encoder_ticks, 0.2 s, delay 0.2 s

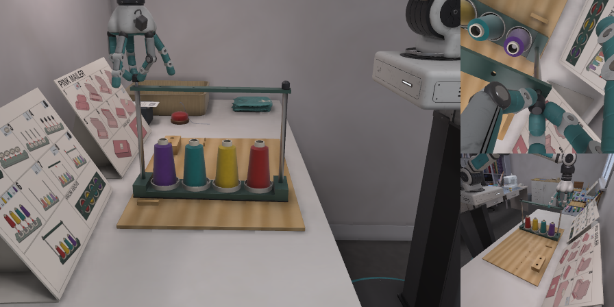R joints -7 53 52 0 75 38, 765 83 297, 0 0 -100, 85 -53 0, 12, tips 0 -14 146, 89 -29 145, 8 11 146, -8 11 146, -90 -29 145. Torso joints 729. Base. Camera 562 1058 471, -1 -94 -35, -100 1 1
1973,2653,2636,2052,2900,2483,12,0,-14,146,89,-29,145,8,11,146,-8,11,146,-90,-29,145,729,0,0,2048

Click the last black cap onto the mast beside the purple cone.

1973,2657,2639,2052,2892,2483,0,1,6,134,90,-29,145,-4,-5,134,3,-5,133,-90,-29,145,729,0,0,2048
